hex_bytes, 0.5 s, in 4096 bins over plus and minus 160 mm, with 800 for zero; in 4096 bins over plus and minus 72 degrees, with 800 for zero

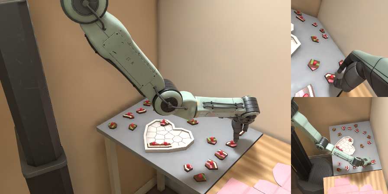R 372 861 1067, 0 100 0, 25 0 97, 11, tips 19 35 149, 21 77 150, 8 53 89, -13 48 80. Camera 1719, -2 52 86, 100 4 0

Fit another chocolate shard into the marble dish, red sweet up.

89B813933800800800F628018418008027CB800800800800800800800
